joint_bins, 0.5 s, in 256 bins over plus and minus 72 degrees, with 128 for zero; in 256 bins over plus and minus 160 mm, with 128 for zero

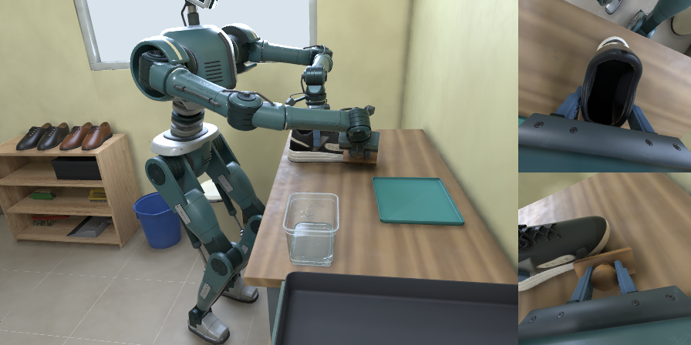R joints 72 7 -83 42 -61 66 -76, 569 55 51, -13 69 -71, 99 16 -3, 36. L joints 77 31 -87 107 -101 90 -78, 410 86 74, -1 1 -100, -43 90 1, 70. Torso joints 373. Base. Camera 853 -1054 517, -46 78 -42, 87 48 -7

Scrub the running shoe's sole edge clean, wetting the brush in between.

115 165 128 188 131 107 138 0 128 128 128 128 128 128 128 141 129 128 128 128
